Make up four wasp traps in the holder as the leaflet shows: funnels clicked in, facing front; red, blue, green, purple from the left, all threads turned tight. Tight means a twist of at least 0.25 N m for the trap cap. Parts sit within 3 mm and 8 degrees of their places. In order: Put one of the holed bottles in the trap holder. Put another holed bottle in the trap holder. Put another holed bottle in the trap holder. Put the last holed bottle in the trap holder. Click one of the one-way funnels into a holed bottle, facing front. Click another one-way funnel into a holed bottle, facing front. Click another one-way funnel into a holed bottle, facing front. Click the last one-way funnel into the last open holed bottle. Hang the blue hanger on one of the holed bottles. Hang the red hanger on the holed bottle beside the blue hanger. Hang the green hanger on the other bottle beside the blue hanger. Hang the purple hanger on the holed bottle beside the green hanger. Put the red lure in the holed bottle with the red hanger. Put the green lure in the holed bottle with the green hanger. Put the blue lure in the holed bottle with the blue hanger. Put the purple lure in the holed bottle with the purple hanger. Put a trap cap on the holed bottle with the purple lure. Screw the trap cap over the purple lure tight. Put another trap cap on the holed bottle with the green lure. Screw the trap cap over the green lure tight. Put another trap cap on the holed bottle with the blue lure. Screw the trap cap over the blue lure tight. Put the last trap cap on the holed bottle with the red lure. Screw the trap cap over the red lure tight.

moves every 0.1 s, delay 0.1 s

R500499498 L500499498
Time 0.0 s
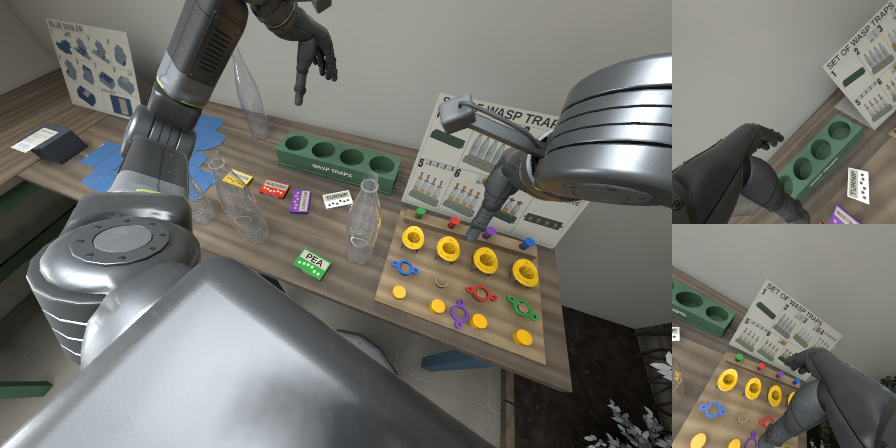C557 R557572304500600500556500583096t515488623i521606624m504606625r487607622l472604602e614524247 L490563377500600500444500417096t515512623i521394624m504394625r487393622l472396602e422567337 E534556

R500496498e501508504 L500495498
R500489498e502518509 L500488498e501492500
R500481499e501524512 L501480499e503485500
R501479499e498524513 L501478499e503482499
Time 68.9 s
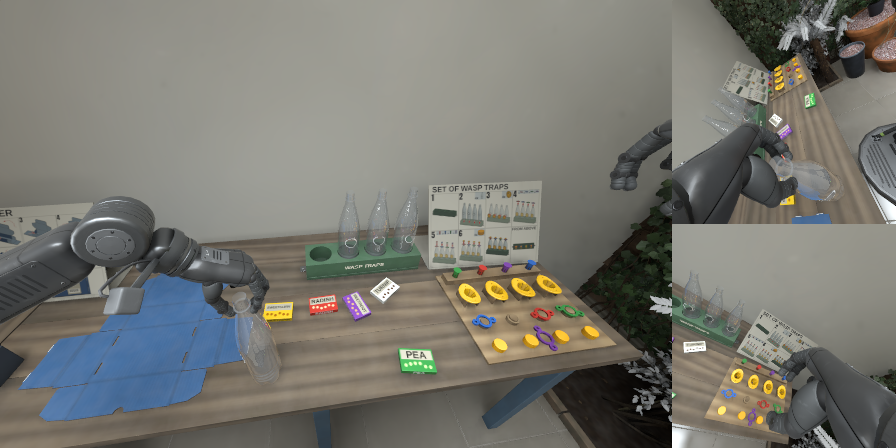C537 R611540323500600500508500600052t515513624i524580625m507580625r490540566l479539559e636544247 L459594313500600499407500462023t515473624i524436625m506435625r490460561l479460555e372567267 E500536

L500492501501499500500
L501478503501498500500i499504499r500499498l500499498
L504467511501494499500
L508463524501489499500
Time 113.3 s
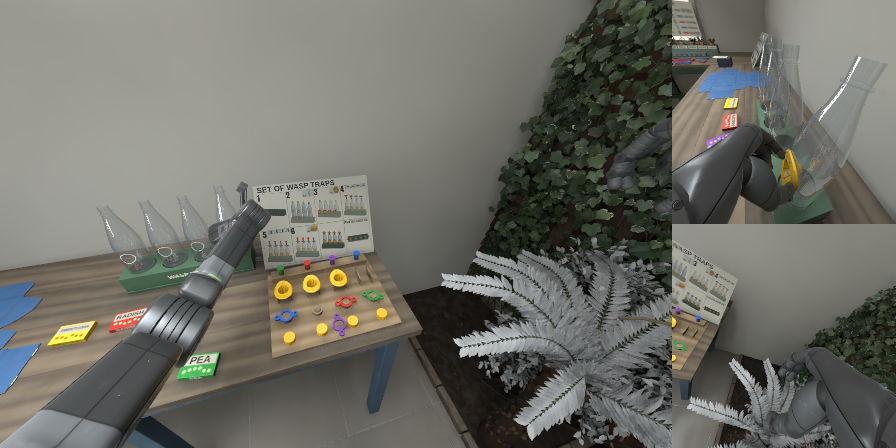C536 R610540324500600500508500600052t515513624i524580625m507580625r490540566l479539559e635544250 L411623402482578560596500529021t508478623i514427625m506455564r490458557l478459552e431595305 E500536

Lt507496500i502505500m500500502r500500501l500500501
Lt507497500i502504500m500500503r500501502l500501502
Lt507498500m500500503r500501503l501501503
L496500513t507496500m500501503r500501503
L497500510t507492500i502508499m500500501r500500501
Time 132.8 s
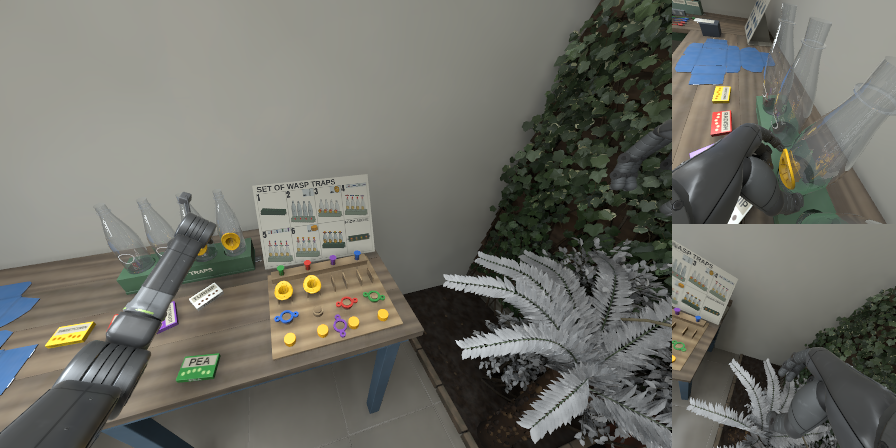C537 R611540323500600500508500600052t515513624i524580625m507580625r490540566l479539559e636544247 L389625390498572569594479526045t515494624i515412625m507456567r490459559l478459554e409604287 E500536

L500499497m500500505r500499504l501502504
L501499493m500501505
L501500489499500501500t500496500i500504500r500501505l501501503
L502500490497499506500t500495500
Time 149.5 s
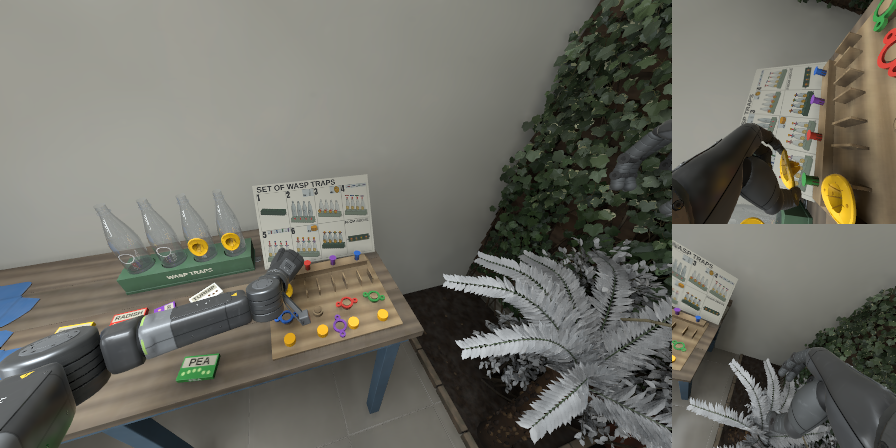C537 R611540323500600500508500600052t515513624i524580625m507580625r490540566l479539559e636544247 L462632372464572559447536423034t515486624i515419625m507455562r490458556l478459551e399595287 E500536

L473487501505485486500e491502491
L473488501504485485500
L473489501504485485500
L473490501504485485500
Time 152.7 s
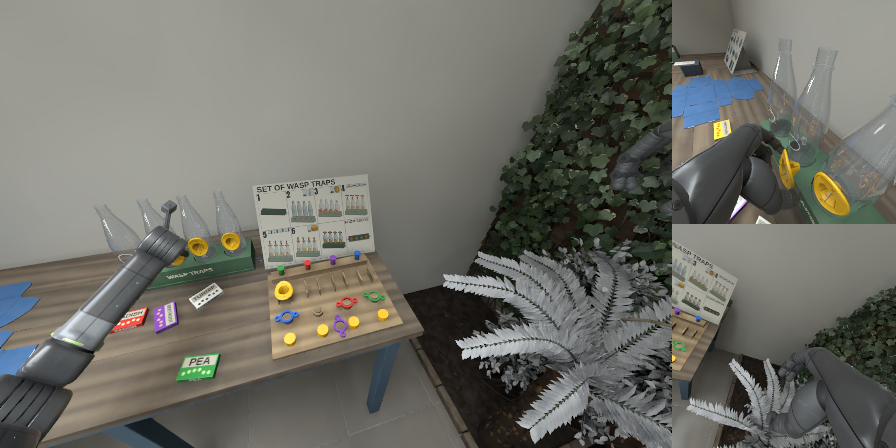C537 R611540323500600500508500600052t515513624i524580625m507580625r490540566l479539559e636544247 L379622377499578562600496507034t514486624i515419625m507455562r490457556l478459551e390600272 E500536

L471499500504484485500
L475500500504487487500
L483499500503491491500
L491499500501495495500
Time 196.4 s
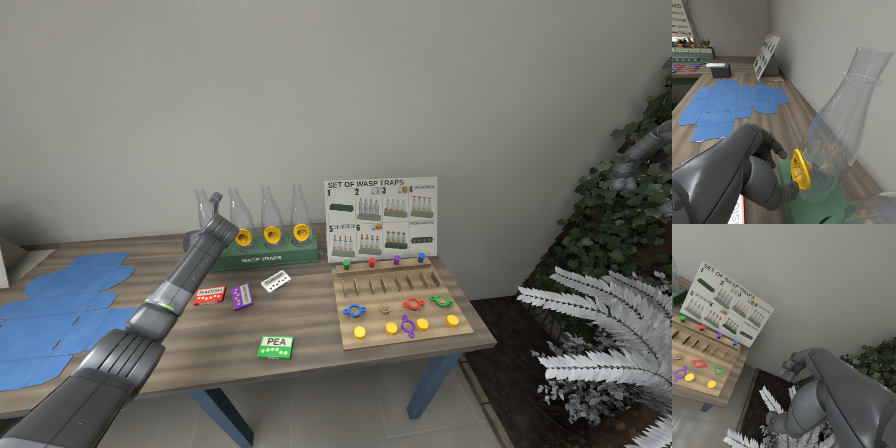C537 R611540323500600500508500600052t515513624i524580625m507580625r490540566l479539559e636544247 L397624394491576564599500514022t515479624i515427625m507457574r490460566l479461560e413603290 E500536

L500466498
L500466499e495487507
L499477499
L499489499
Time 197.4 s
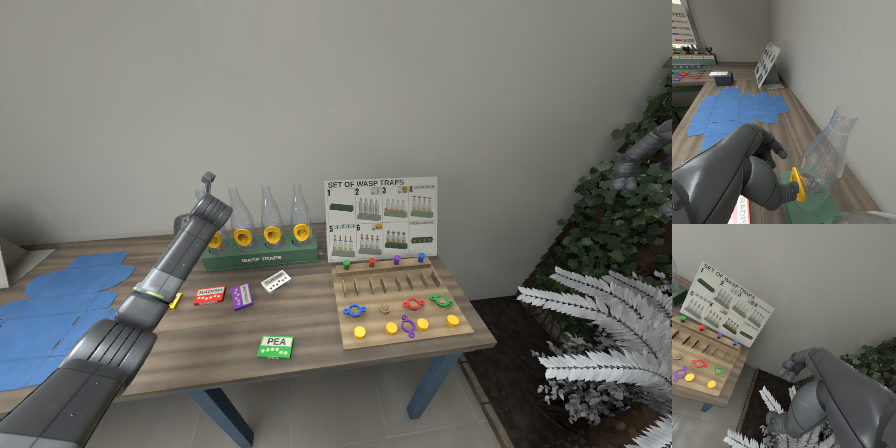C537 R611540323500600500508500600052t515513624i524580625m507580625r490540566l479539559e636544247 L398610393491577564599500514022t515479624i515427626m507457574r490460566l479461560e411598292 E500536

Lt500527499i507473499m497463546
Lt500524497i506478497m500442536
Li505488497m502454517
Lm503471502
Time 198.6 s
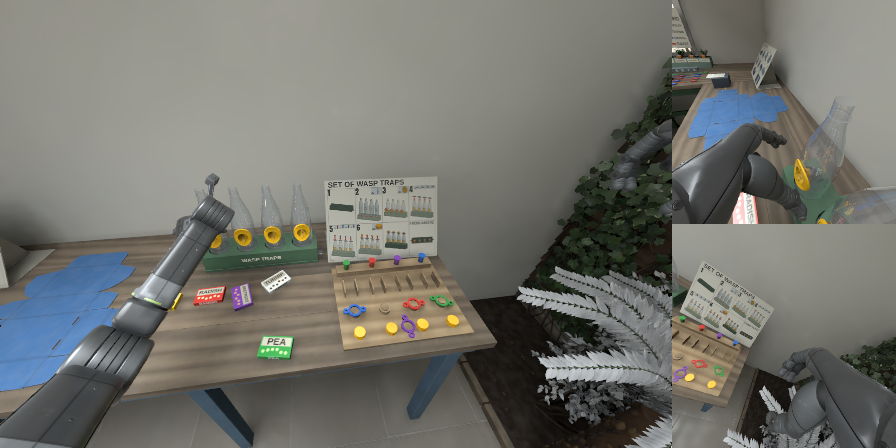C537 R611540323500600500508500600052t515513624i524580625m507580625r490540566l479539559e636544247 L403610388494578562600502507083t514501626i524404627m507402625r490460566l479461560e409601289 E500536

L548498460492519506500t500497498i500506499m500512500e491510485
L548499461492519505500t500491499i500511500m500512500e493508487
L548500461492519505500t500489500i500512500m500505500e497507491
L548499462492519505500t500495500i500505500m500504500
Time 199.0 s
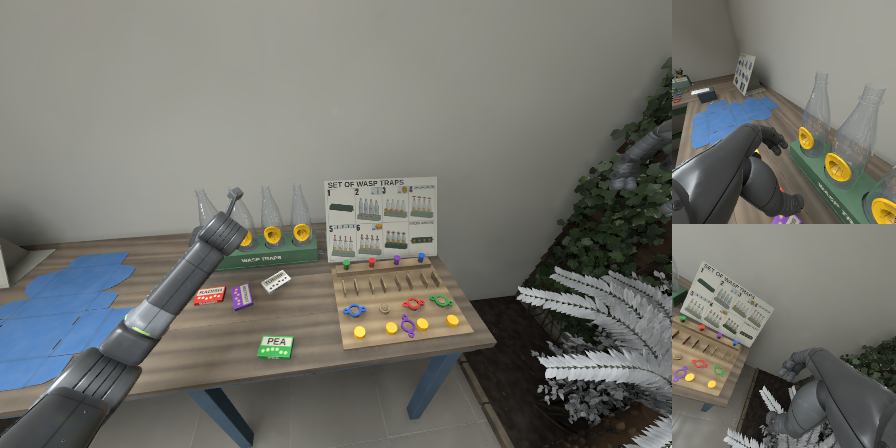C537 R611540323500600500508500600052t515513624i524580625m507580625r490540566l479539559e636544247 L422610374502584555598510482062t515493624i524414625m507417625r490460566l479461560e406606283 E500536

L549499463492519506500t500496500i500503500
L550499465492519506500t500497500i500502500m500503500
L542499473493515504500t501484498i499509499m499508498r500499498l500499498
L531499482495511503500t500498500i500501500m500501500r500499500l501500500
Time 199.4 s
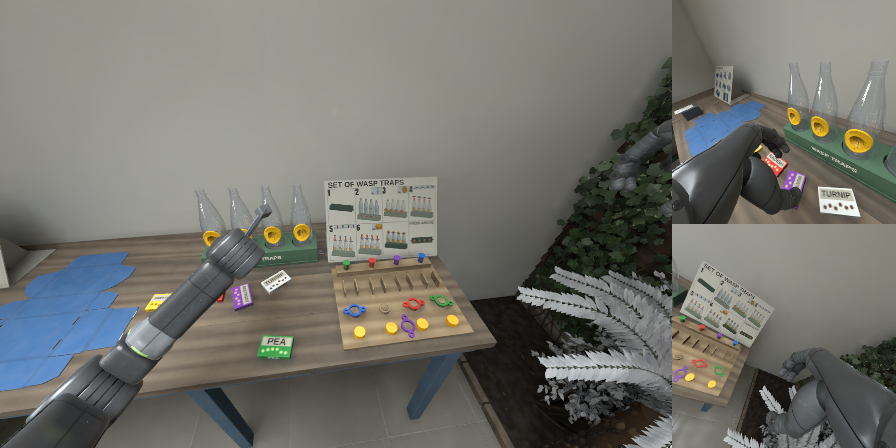C537 R611540323500600500508500600052t515513624i524580625m507580625r490540566l479539559e636544247 L441610359507589545590514458050t515486624i524421625m507421625r490460566l479461560e407608282 E500536

L523499488496508502500t500503500e506497507
L522498490497509502500t500507501m500496501r500500501l500500501e499489510
L523497490497509502500e482462521
L532498486496511503500e482447529
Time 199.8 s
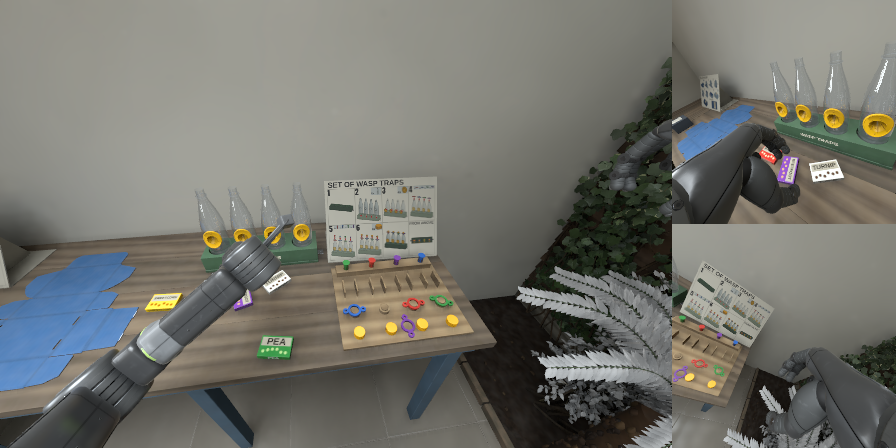C537 R611540323500600500508500600052t515513624i524580625m507580625r490540566l479539559e636544247 L452610353509592539583515446046t515484624i524423625m506422625r490459566l479461560e409607284 E500536

L542500482494514504500e495446533
L552504481492517505500e516466530
L556508485491519506500e529485525
L555515490491519506500e534498518
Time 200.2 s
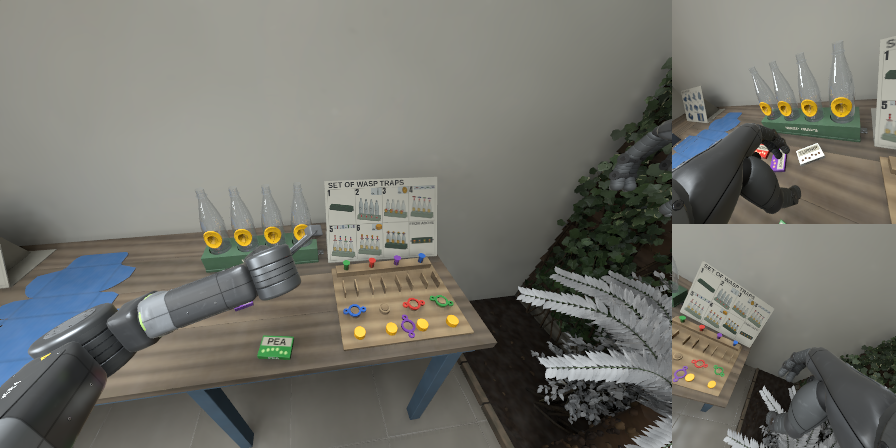C537 R611540323500600500508500600052t515513624i524580625m507580625r490540566l479539559e636544247 L467611347510595531571515431048t515485624i524422625m506422625r490459566l478461560e407590295 E500536

L553521496492520505500e534503513
L548530501492519505500e531506509
L545536506492519505500e530508507
L544541509492519505500e530508505
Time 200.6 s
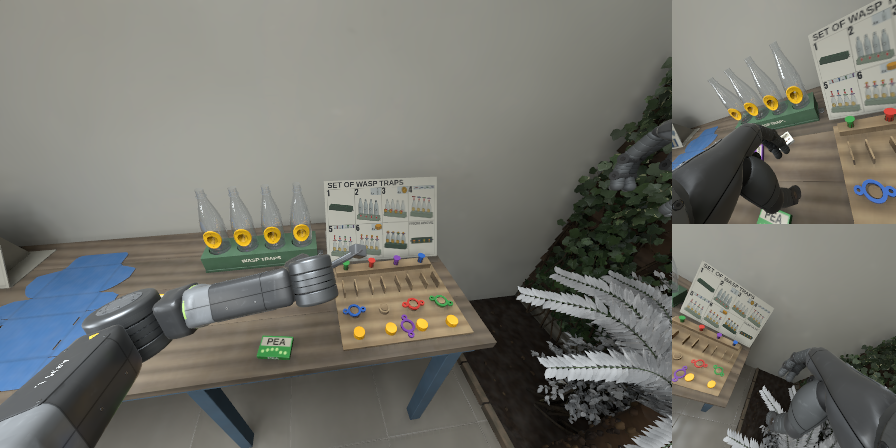C537 R611541323500600500508500600052t515513624i524580625m507580625r490540566l479539559e636544247 L487619344508598518551511414048t515485624i524422625m506422625r490459566l478461560e419590301 E500536

L543543512493519505500e531508504
L542544512493519505500e533507503
L541544512493518505500e535507502
L533534509495515504500
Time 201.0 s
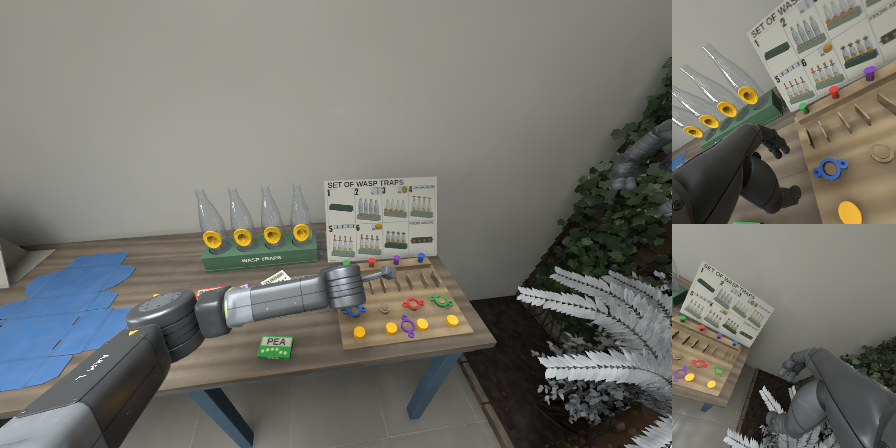C537 R611540323500600500508500600052t515513624i524580625m507580625r490540566l479539559e636544247 L504635348503600506527504404048t515485624i524422625m506422625r490459566l478461560e432593303 E500536

L522524507497510502500
L510511503499505501500
hold
hold
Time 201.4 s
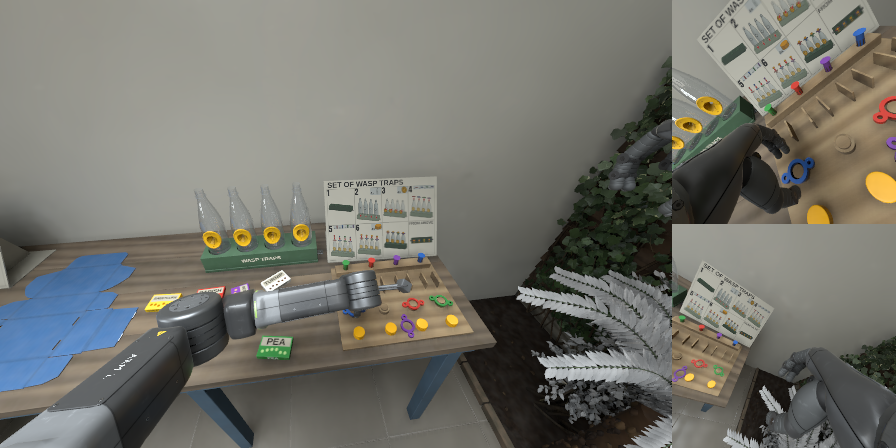C537 R611541323500600500508500600052t515513624i524580625m507580625r490540566l479539559e635544247 L514646351499600500513500401048t515485624i524422625m506422625r490459566l478461560e440595303 E500536

L499499500500500499500
L499499500
hold
hold
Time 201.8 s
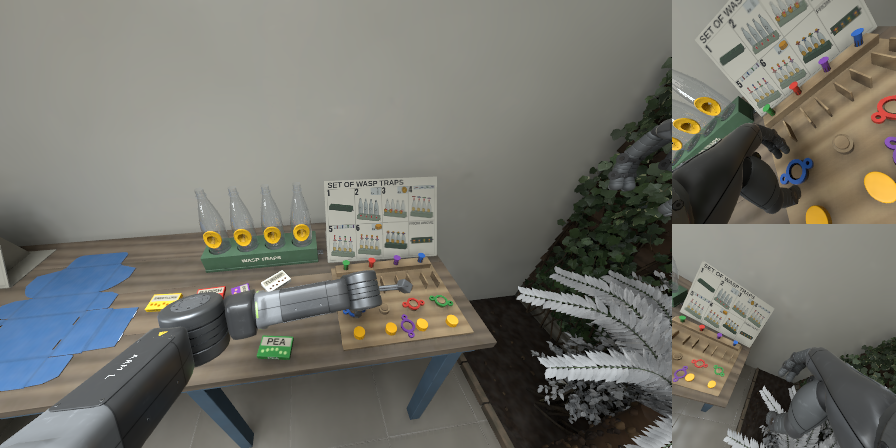C537 R611540323500600500508500600052t515513624i524580625m507580625r490540566l479539559e636544247 L514646351500600500512500401048t515485624i524422625m506422625r490459566l478461560e441595303 E500536

hold
L499506500
L499513500
L499518500
L499516501
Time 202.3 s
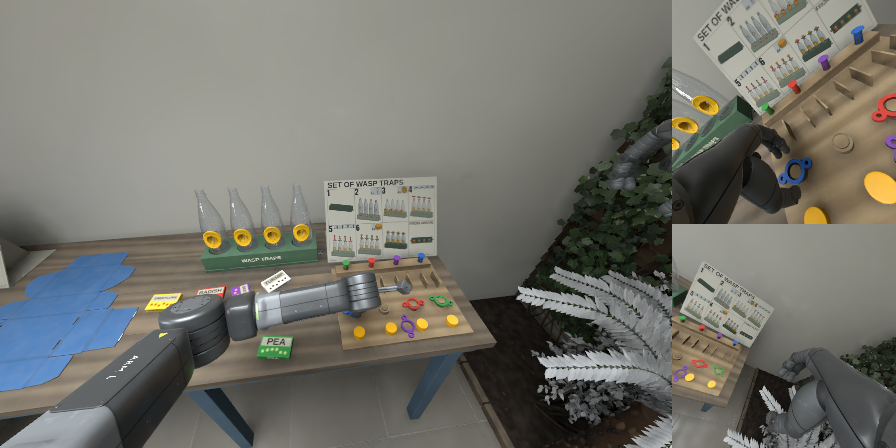C537 R611540323500600500508500600052t515513624i524580625m507580625r490540566l479539559e636544247 L514648351500600499512499401048t515485624i524422625m506422625r490459566l478461560e441596303 E500536

L499510501
L499504500
hold
Lt500496500i500503500m500503500
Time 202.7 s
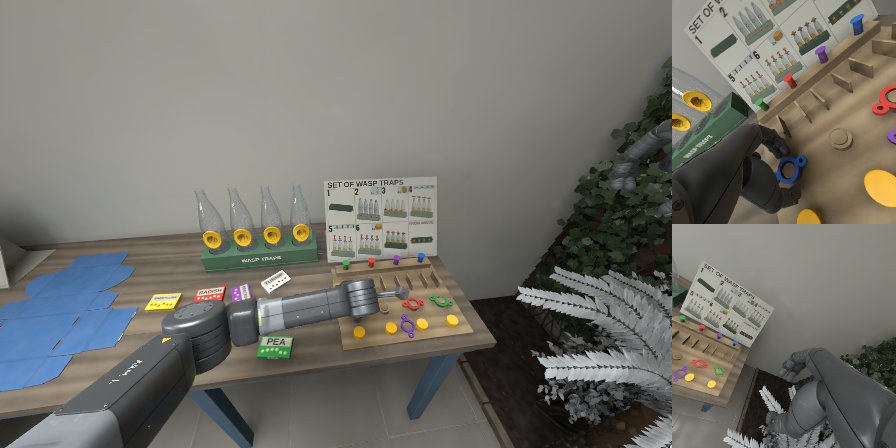C537 R611540323500600500508500600052t515513624i524580625m507580625r490540566l479539559e636544247 L514653352500600499512499401048t515485624i524422625m506422625r490459566l478461560e441598302 E500536

Lt500494500i500505500m500505500
Lt500494500
Lt500495500i500505500m500505500
Lt500496500i500504500m500505500
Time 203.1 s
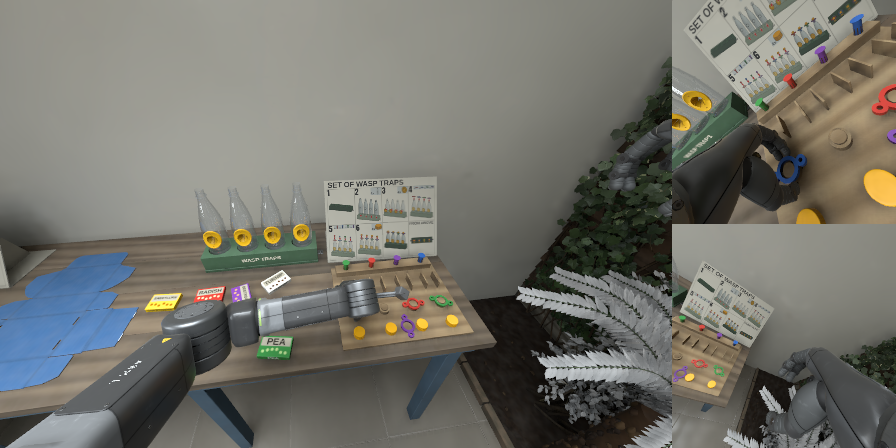C537 R611540323500600500508500600052t515513624i524580625m507580625r490540566l479539559e636544247 L514653352500600500512500401038t515480624i524427625m506426625r490459566l478461560e441598302 E500536

Li500501500m500501500
Lt500493498i500502499m500501499r500500498l501500498
Lt501489498i499504499m500503499r500500497
Lt501490498m500504499r500500497l501500497
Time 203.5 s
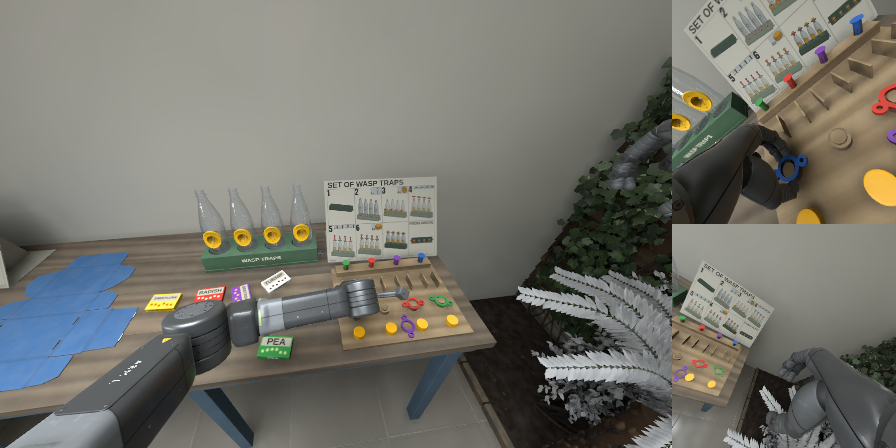C537 R611540323500600500508500600052t515513624i524580625m507580625r490540566l479539559e636544247 L514653351500600500512500401034t515477624i524428625m506428625r490459565l479461559e441598302 E500536

Lt501489498i499506499m500505499r500500497
Li500507499r500500497l501500497
Lr500500497
Lr500500497l500500498
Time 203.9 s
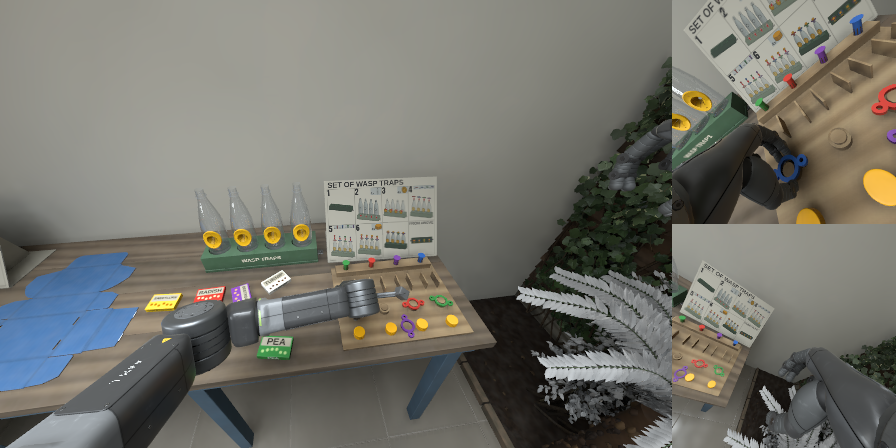C537 R611540323500600500508500600052t515513624i524580625m507580625r490540566l479539559e636544247 L514653351500600500512500401033t515477624i524429625m506429625r490460561l479461555e441598302 E500536

Lr500500497l500500498
L498492500501499500500
L497479500r500499498l500499498e497490506
L487468504e488484508
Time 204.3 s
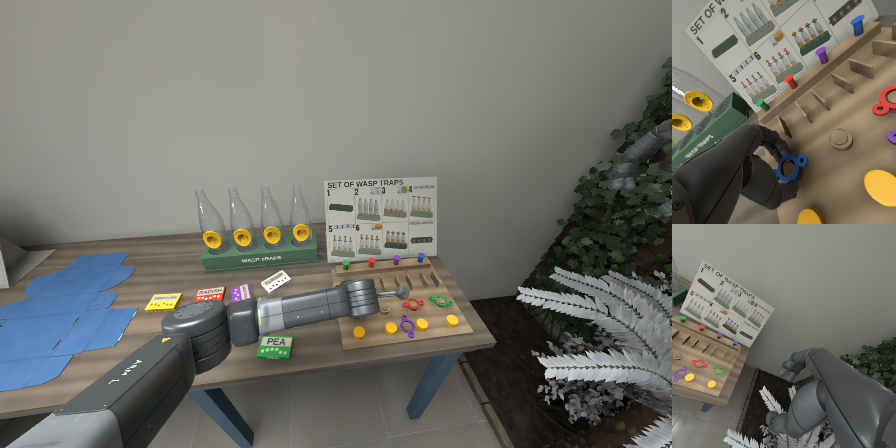C537 R611540323500600500508500600052t515513624i524580625m507580625r490540566l479539559e636544247 L514652352500600500513500401032t515477624i524429625m506430625r491460558l479461553e441598302 E500536

L472465508
L458466512r499499499l500499499
L451468513
L450469514
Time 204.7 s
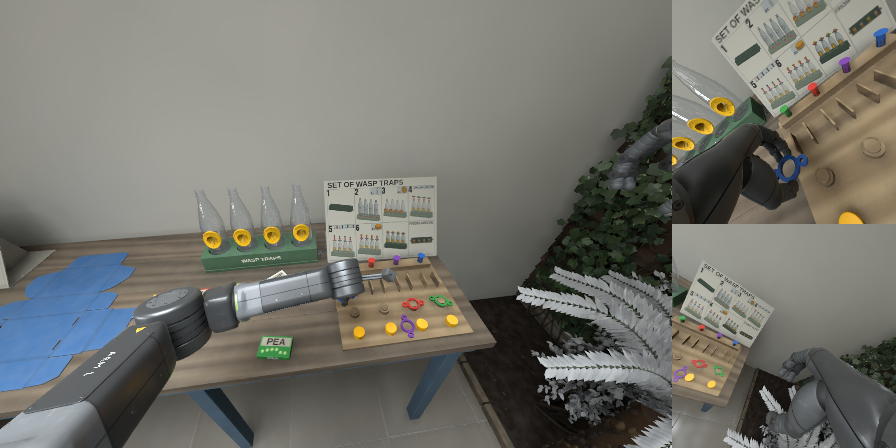C537 R610540323500600500508500600052t515513624i524580625m507580625r490540566l479539559e635544247 L503639355500600501513501401032t515477624i524429625m506429625r490458557l479459551e432592304 E500536

L450469514r500499499e460480497
L451469514e462479496
L450468514e462479493
L450469514e464481491
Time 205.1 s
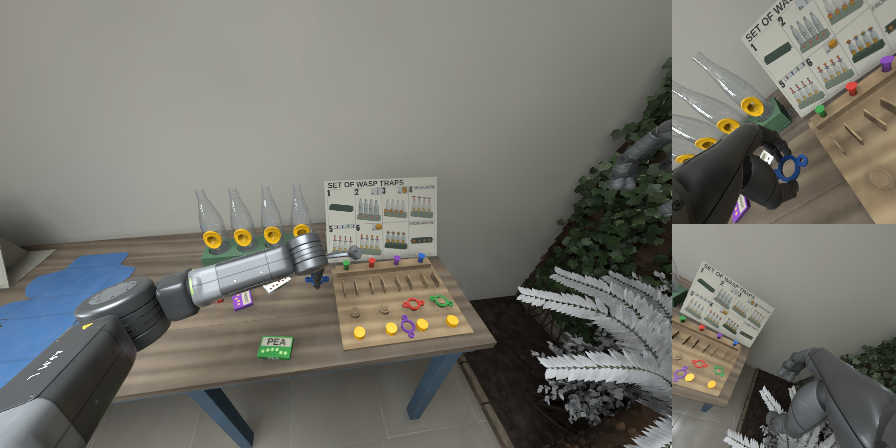C537 R611541323500600500508500600052t515513624i524580625m507580625r490540566l479539559e636544247 L485628360500600501513501401032t515477624i524429625m506429625r490458556l478459551e417585303 E500536

L449469515
L450470514
L450469514
L450469514
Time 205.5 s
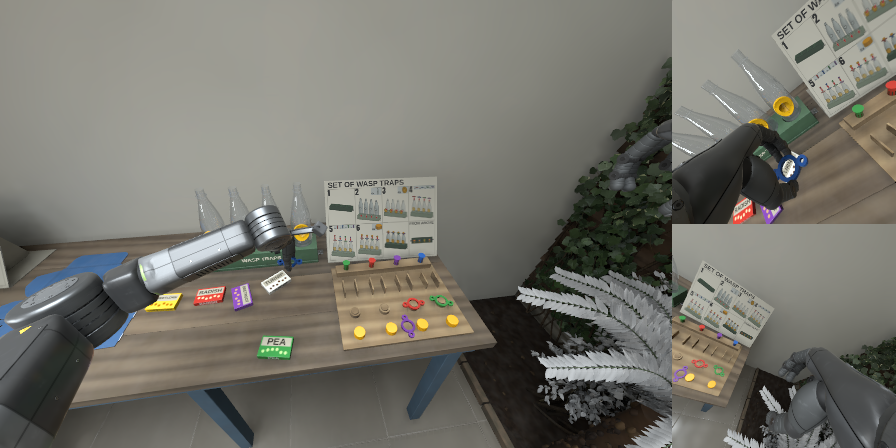C537 R611540323500600500508500600052t515513624i524580625m507580625r490540566l479539559e636544247 L466616366500600500513500401032t515477624i524429625m506429625r490458556l478459551e404578299 E500536

L450469514
L450469514e477482487
L450469514e479480488
L450469514500501500500
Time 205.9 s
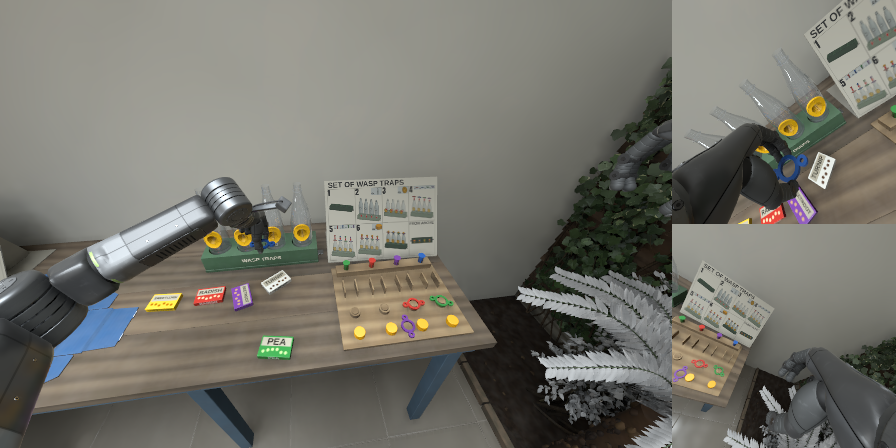C537 R611540323500600500508500600052t515513624i524580625m507580625r490540566l479539559e636544247 L447604372500600500513501401032t515477624i524429625m506429625r490458556l478459551e395572294 E500536

L450470514
L449469514
L450469513t502489498i498506499r500499500l500499500
L450469514
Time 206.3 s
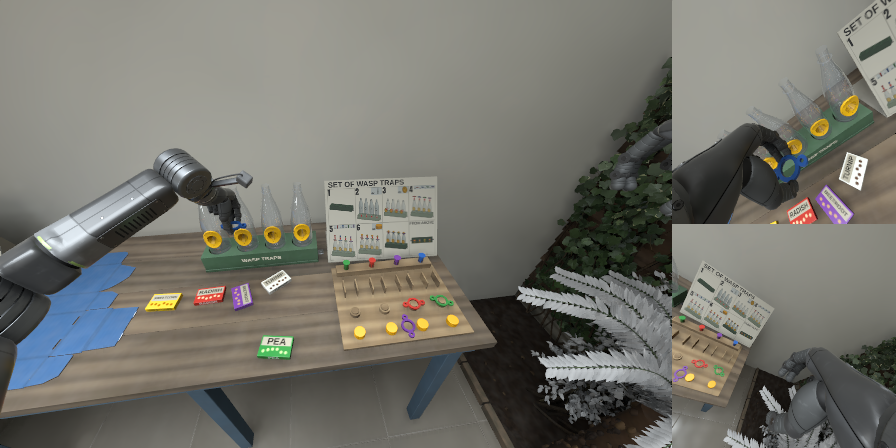C537 R611540323500600500508500600052t515513624i524580625m507580625r490540566l479539559e636544247 L428593377500600500512500401032t515477624i524429625m506429625r490458556l478459551e389565290 E500536

L451469514
L450470514
L450469513
L450470513500500500500
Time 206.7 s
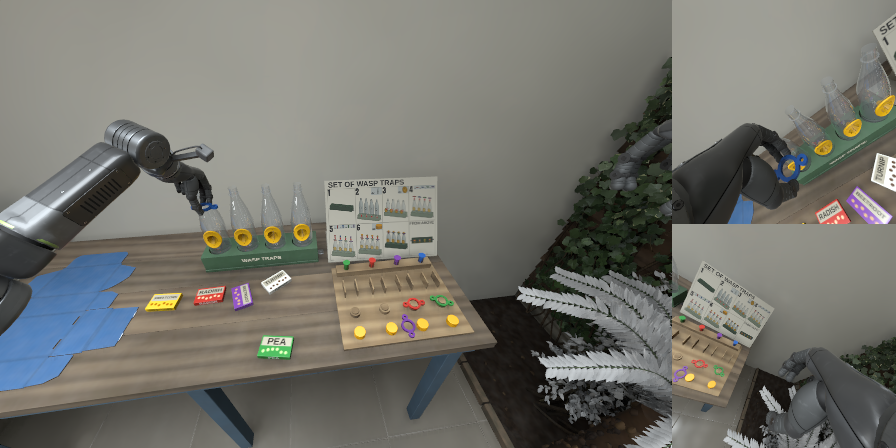C537 R611540323500600500508500600052t515513624i524580625m507580625r490540566l479539559e636544247 L410582383500600500512500401033t516477624i523429625m506429625r490457556l478458551e387560289 E500536

L451469514
L461475511e508479507
L479485505
L493495501
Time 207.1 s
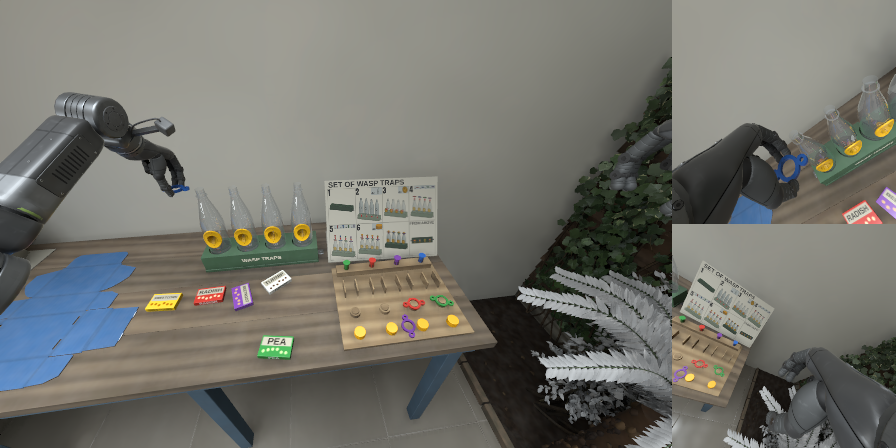C537 R611540323500600500508500600052t515513624i524580625m507580625r490540566l479539559e636544247 L393571388500600500512500401033t516477624i523429625m506429625r490457556l478458551e390553291 E500536

hold
hold
hold
hold
Lt500489498 B503497500
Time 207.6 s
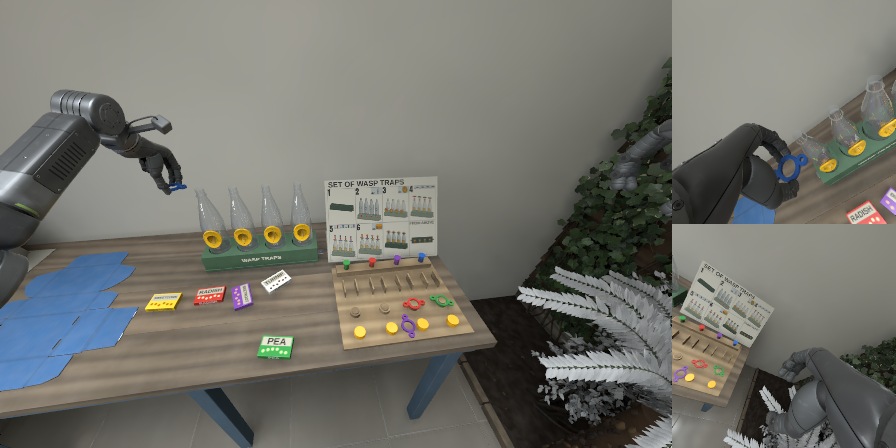C537 R611540323500600500508500600052t515513624i524580625m507580625r490540566l479539559e636544247 L392571388500600500512500401033t516477624i523429625m506429625r490457556l478458551e390552292 E500536

B510489501
B521478501
B531468502
B539461502
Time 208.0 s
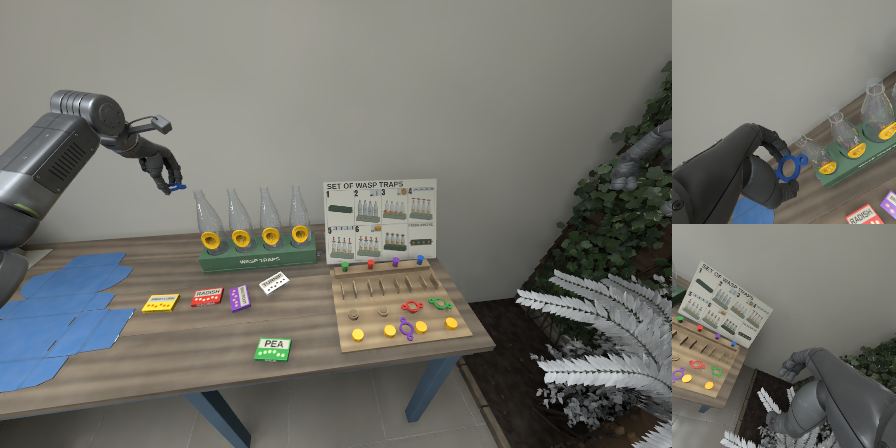C537 R611539323501600501508499600052t515513624i524580625m507580625r490540566l479539559e638544249 L393571389500600501512501401033t515477624i523429625m506429625r490457556l478458551e392552294 E500536

B541458502
B539459502
B533465502
B523476502
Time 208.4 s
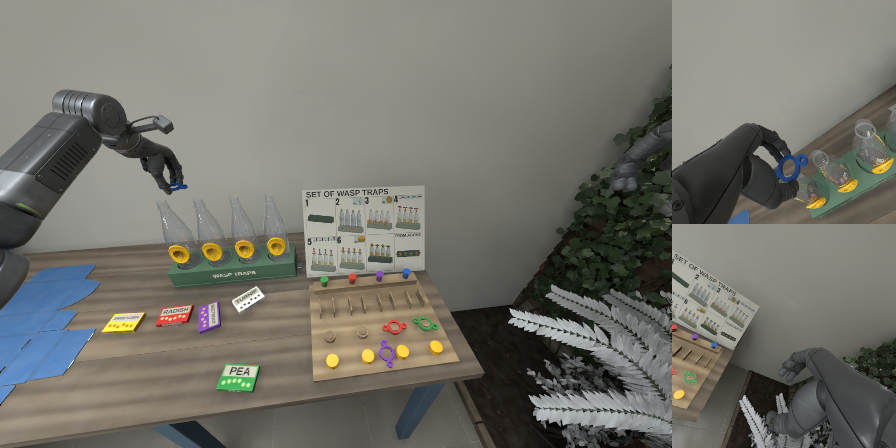C537 R611541322500600500508500600052t515513624i524580625m507580625r490540566l479539559e635544246 L392571388499600500512500401033t515477624i523429625m506429625r490457556l478458551e389551290 E500536

L494498493 B512488501
hold
hold
hold
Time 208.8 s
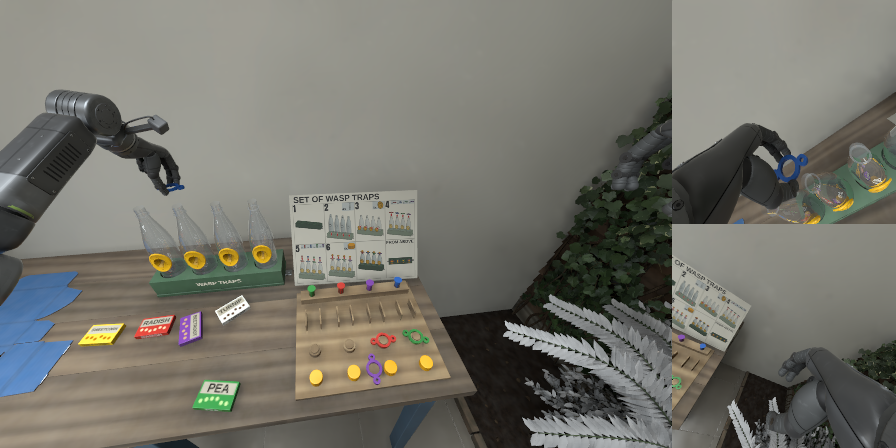C537 R610540321500600500508500600052t515513624i524580625m507580625r490540566l479539559e635544245 L391571387499600500512500401033t515477624i523429625m506429625r490457556l478458551e388552289 E500536

hold
hold
hold
hold
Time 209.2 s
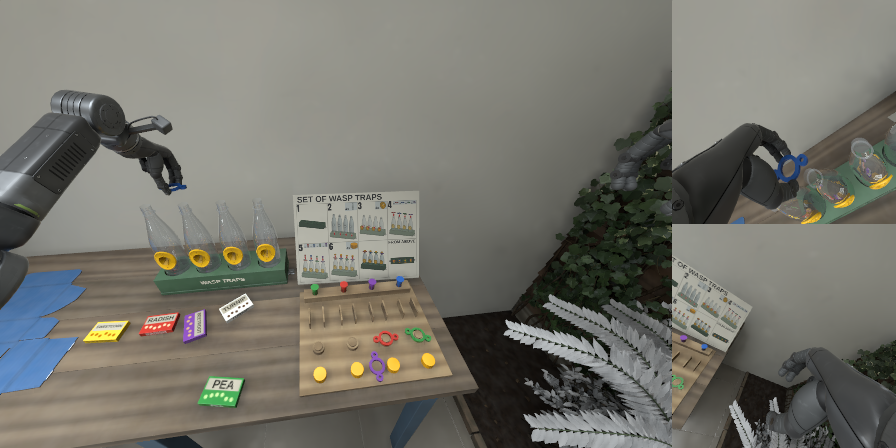C537 R611540323500600500508500600052t515513624i524580625m507580625r490540566l479539559e637544247 L393571388500600500512500401033t515477624i523429625m506429625r490457556l478458551e391552292 E500536

hold
Lt499489498i500506499
hold
hold
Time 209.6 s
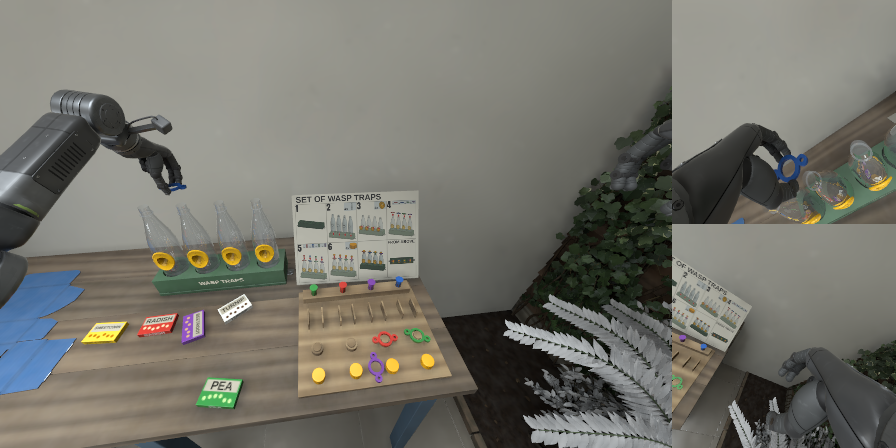C537 R611540322500600500508500600052t515513624i524580625m507580625r490540566l479539559e636544247 L392571388500600500512500401033t515477624i523429625m506429625r490457556l478458551e390552291 E500536

L500509500
L499517501500501500500
L498516500t502489498
hold
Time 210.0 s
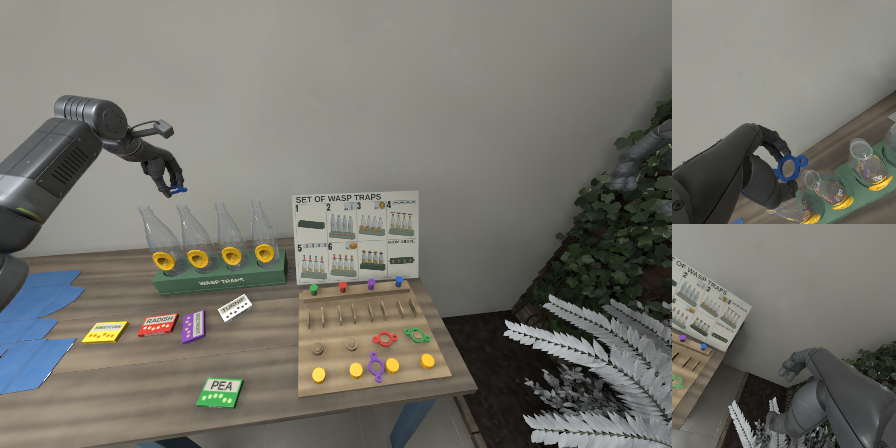C537 R611540323500600500508500600052t515513624i524580625m507580625r490540566l479539559e636544247 L392574388500600500512500401032t514477624i524429625m506429625r490457556l478458551e390553291 E500536

hold
hold
hold
hold
hold
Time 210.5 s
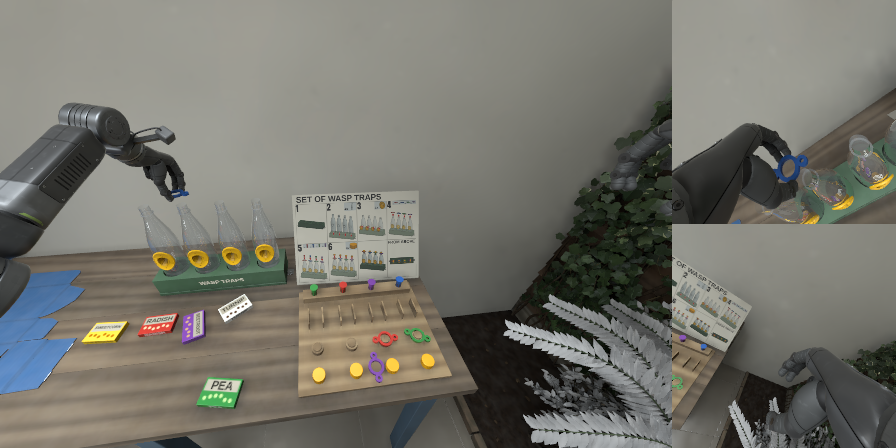C537 R611540323500600500508500600052t515513624i524580625m507580625r490540566l479539559e636544247 L392576388500600500511500401032t514477624i524429625m506429625r490457556l478458551e389554291 E500536

L500500497503499500500
L501501495506498501500
L502503493508497501500
L503503493509497501500
L503503493509497501500
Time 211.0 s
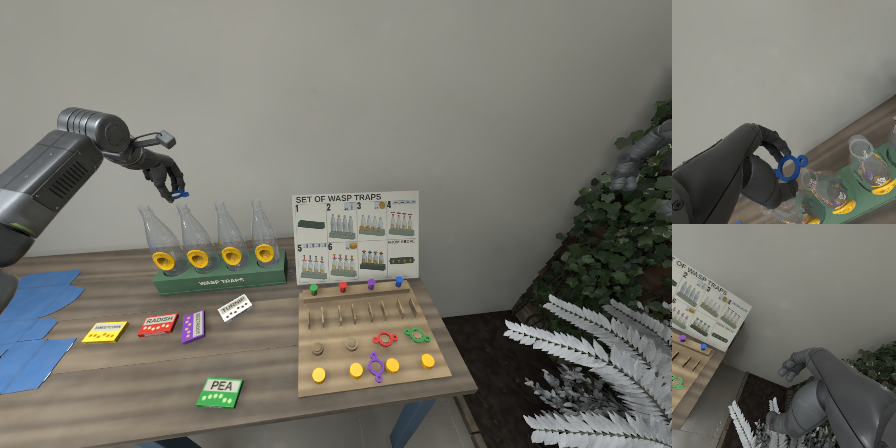C537 R611540323500600500508500600052t515513624i524580625m507580625r490540566l479539559e636544247 L393577388499600506513506401032t514477624i524429625m506429625r490457556l478458551e386557287 E500536

L503503493509497501500t503489498
L503503493509497501500
L503503493508498501500
L503503494508498501500
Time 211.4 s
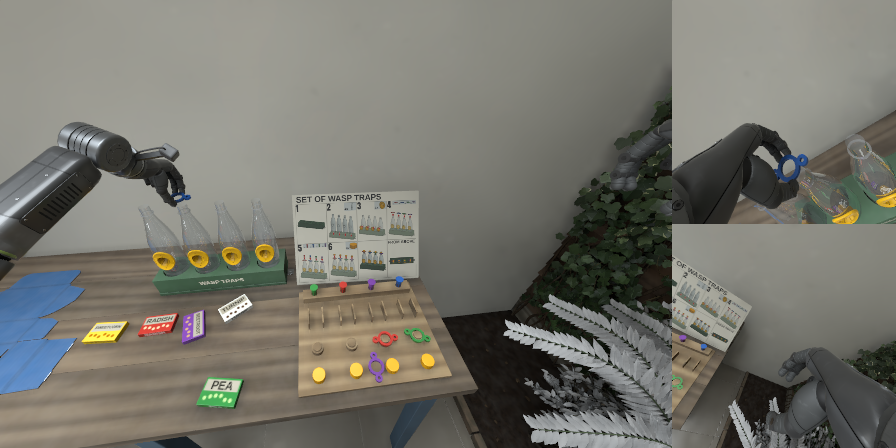C537 R611540323500600500508500600052t515513624i524580625m507580625r490540566l479539559e636544247 L394578386497598518517518403033t516477624i524429625m506429625r490457556l478458551e381560281 E500536

L503503494508498501500
L503505495507498501500
L502505496505499501500t500489498
L501505498
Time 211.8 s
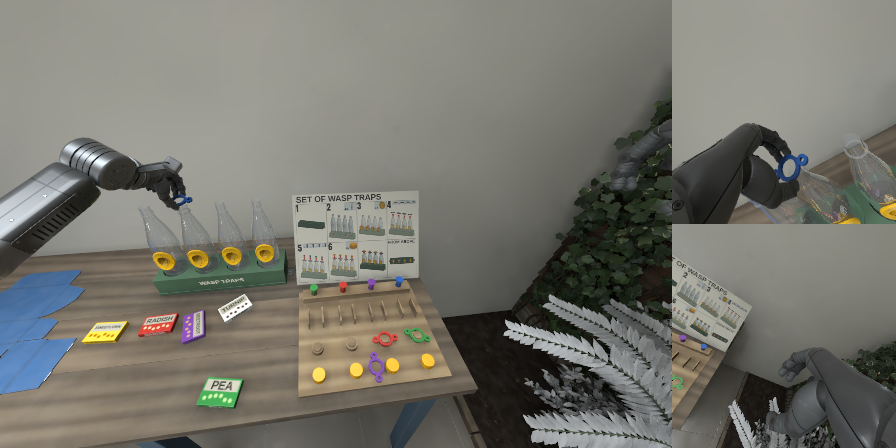C537 R611540323500600500508500600052t515513624i524580625m507580625r490540566l479539559e636544247 L395580384495596528519528406033t516477625i524429625m506429625r490457556l478458551e377563276 E500536

L500505499
L500504502
L499502504499500499500
L498500506493499498500
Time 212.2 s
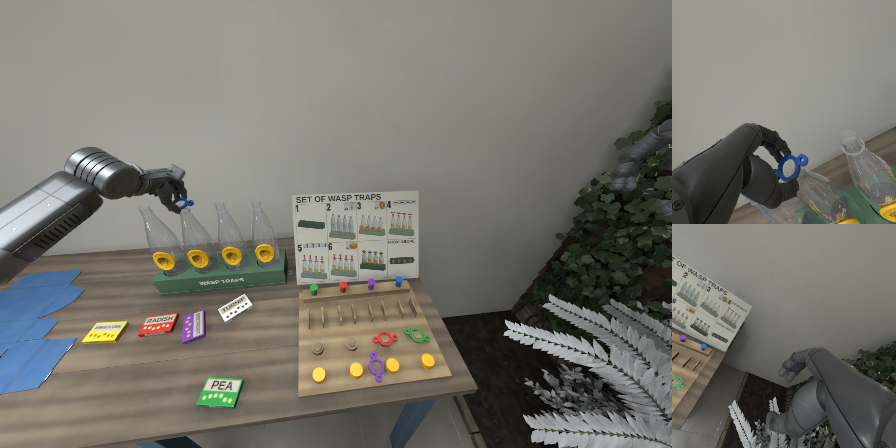C537 R611540323500600500508500600052t515513624i524580625m507580625r490540566l479539559e636544247 L395582384494595530520531407032t516477625i524429625m506429625r490457556l478458551e377564275 E500536

L498500505486499497500
L499502505481500497500
L500503503481501496500
L500504502485501497500
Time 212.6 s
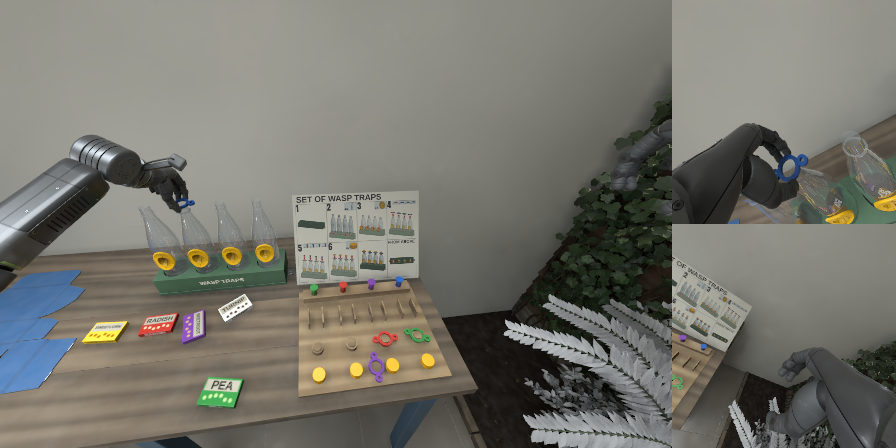C537 R611540323500600500508500600052t515513624i524580625m507580625r490540566l479539559e636544247 L395583386497599516521516404032t516477625i524429625m506429625r490457556l478458551e381562282 E500536

L500505500491500498500
L500506498495500499500
L499505497
L499505498e499500499
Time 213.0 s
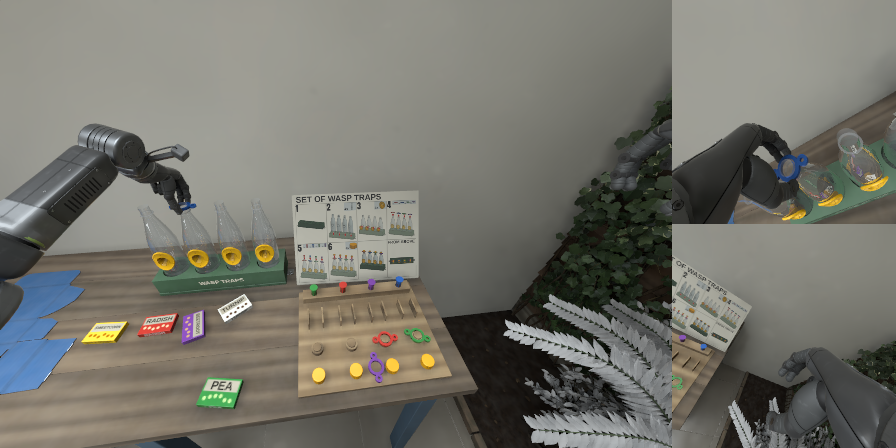C537 R611540323500600500508500600052t515513624i524580625m507580625r490540566l479539559e636544247 L395585386500600501521501402032t516477625i524429625m506429625r490457556l478458551e386560287 E500536

L500505499e498499498
L500503499
hold
hold
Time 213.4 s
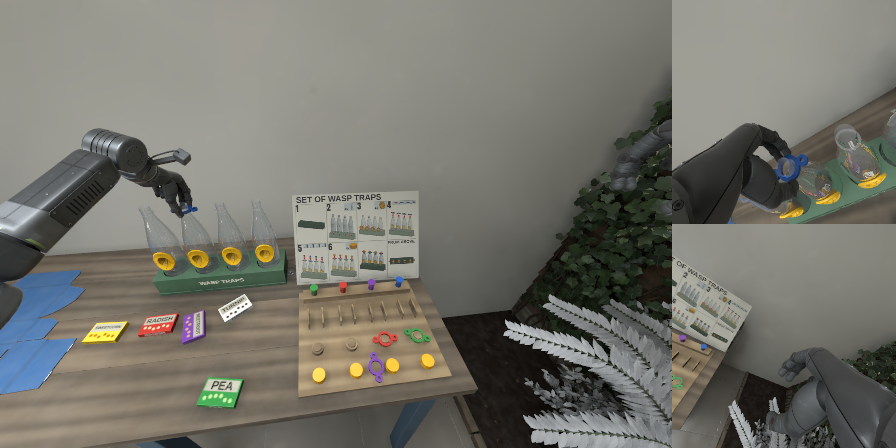C537 R611540323500600500508500600052t515513624i524580625m507580625r490540566l479539559e636544247 L395587386501600500521500402032t516477625i524429625m506429625r490457556l478458551e386560287 E500536

hold
Lt500494499i499504500m500502500
Lt500499500i500501500m500501500
Lt500501500i500499500m500499500
Lt500501500i500498500m500498500
Lt500502500i500498500m500498500
Lt500503500i500497500m500497500
Lt500506500i500495500m500495500r500501502l500501501
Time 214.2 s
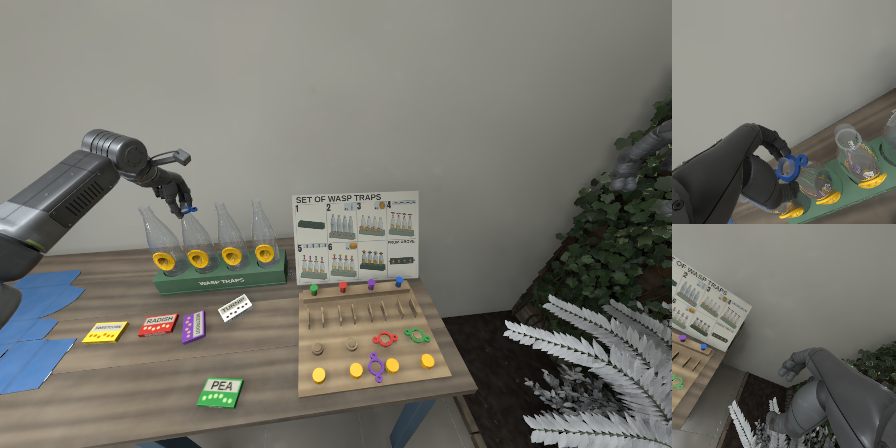C537 R611540323500600500508500600052t515513624i524580625m507580625r490540566l479539559e636544247 L395587386501600500521500402037t515479625i524426626m506427625r490457556l478458551e386560287 E500536

Li500496500r500502506l501502505
Lr500501504l500501503
Lr500503504l501502505
L500494499r500502504l500501504
